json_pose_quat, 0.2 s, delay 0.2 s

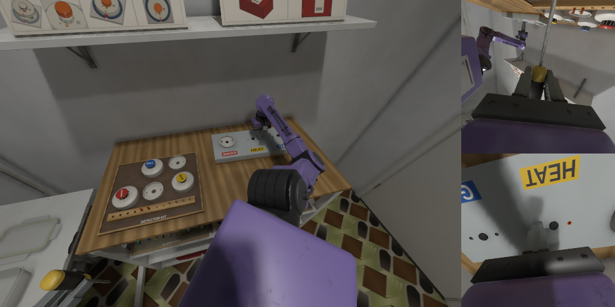R 239 -706 57, 0 0 -100, 78 62 0, 0. L 394 84 193, 0 -100 -5, 100 0 0, 29. Base. Head -62 49. Camera 84 -65 648, 30 -58 -75, -89 -46 0
{"right": {"position": [0.239, -0.706, 0.057], "rotation": [0.002, 0.436, 0.900, -0.001], "gripper": 0.000}, "left": {"position": [0.394, 0.084, 0.193], "rotation": [0.487, 0.512, 0.515, -0.486], "gripper": 0.029}, "base": [0.000, 0.000, 0.000], "head": [-1.091, 0.856]}

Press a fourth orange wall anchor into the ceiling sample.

{"right": {"position": [0.252, -0.694, 0.087], "rotation": [0.002, 0.444, 0.896, -0.001]}, "left": {"position": [0.396, 0.081, 0.194], "rotation": [0.486, 0.512, 0.516, -0.485], "gripper": 0.000}}
